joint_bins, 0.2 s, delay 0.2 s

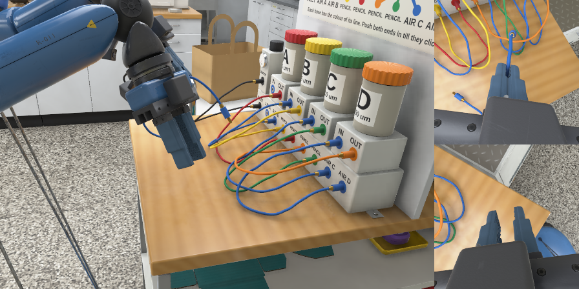R joints -20 -16 127 -30 -98 62, 387 -220 146, 34 -40 -85, -77 -64 0, 21. L joints -32 -16 131 1 -70 -1, 417 -1 203, 60 -39 -70, -55 -83 -1, 4. Torso joints 831. Base. Camera 286 -693 415, 26 85 -46, 96 -27 5

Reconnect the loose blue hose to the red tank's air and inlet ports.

128 128 128 128 128 128 56 130 132 112 149 134 99 16 128 128 128 128
